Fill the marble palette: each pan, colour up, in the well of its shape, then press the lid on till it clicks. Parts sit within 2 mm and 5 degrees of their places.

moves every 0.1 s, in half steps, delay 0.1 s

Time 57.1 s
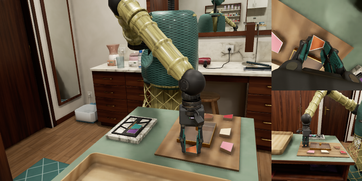C517 R542606425500600500403500522038e478480506

R497498500
R497492502
R493480508
R488468514e520476507
R476458528502502499500
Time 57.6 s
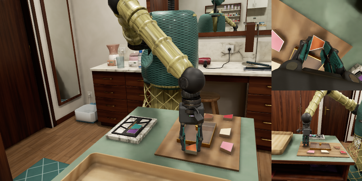C517 R541603427500600499403500522038e476476508

R464454542502504499500
R449460562502508499500
R439468579502510499500
R432480589503512500500e487434543
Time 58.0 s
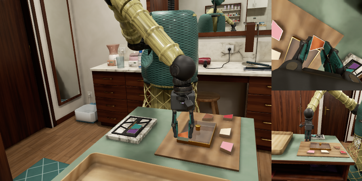C517 R535595435500600499403501526038e470467513

R428490593503512500500e488438544
R424498595501512502500e493440543
R427502596501512502500e497444542
R429506592503512500500
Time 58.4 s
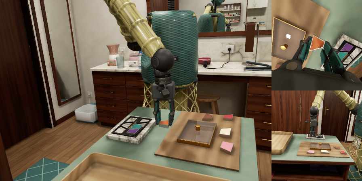C517 R520591455500600499406501534038e458454525

R433510584503512500500
R442514572503510500500
R453518561503508500500e522468519
R464522545e524478509
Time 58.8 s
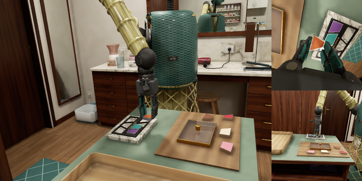C517 R505593476501600499409501542038e450445536

R476526531501502502500e530482503
R491528514
R501526502
R510520493
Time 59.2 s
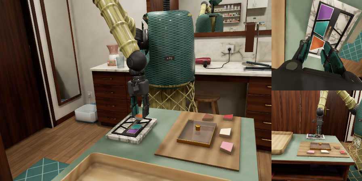C517 R498596484501600499410501544038e451445535

R512514489
R504508495
R493506500
R488504504
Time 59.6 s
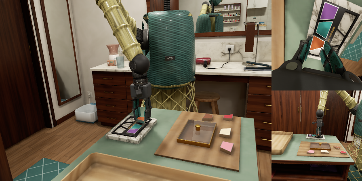C517 R501599482499600500410499544038e454447533

R488502504
R492502503
hold
hold
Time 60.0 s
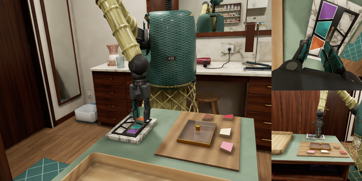C517 R500599483500600500410500544038e452446534

hold
hold
hold
hold
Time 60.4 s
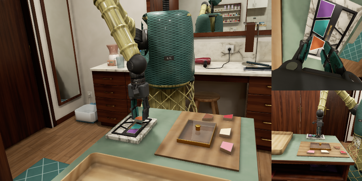C517 R499599484501600499410501544038e454447532

R509506488
R504506492
R501504494
hold
